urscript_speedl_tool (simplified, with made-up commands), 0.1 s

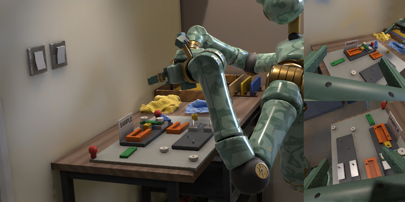R 100 329 1830, -29 62 -73, -91 6 42, 110. L 34 259 1441, -46 27 85, 88 0 48, 110. Base. Camera 1394, -1 22 98, 100 7 0

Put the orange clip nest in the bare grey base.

right: speedl(in_tool([-0.103, 0.080, 0.057, -0.08, -0.40, -0.10]), a=5)
right: rq_move(0)
left: speedl(in_tool([0.000, 0.000, 0.000, 0.00, 0.00, 0.00]), a=5)
left: rq_move(0)
set_base([0.000, 0.000, 0.00])
